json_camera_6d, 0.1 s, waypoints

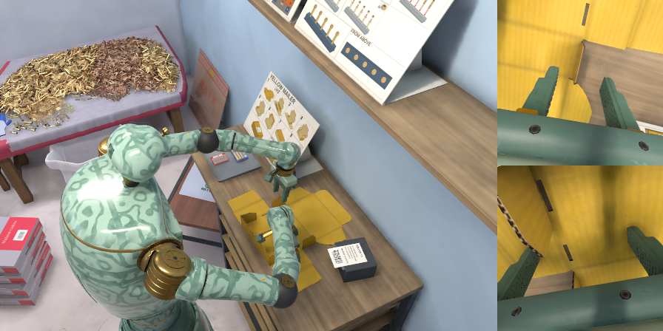R 144 302 1563, 20 63 76, -48 -61 63, 105. L 121 110 1668, -8 74 66, -48 -61 62, 50. Base. Camera 1346, -4 -70 -71
{"right": {"position": [0.144, 0.302, 1.563], "rotation": [-0.856, 0.485, -0.180, -0.479, -0.612, 0.630], "gripper": 0.105}, "left": {"position": [0.121, 0.110, 1.668], "rotation": [-0.871, 0.270, -0.411, -0.485, -0.613, 0.624], "gripper": 0.050}, "base": [0.000, 0.000, 0.000]}

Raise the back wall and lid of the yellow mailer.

{"right": {"position": [0.144, 0.309, 1.569], "rotation": [-0.851, 0.487, -0.194, -0.490, -0.607, 0.626], "gripper": 0.105}, "left": {"position": [0.123, 0.117, 1.674], "rotation": [-0.873, 0.268, -0.407, -0.480, -0.613, 0.627], "gripper": 0.050}, "base": [0.000, 0.000, 0.000]}
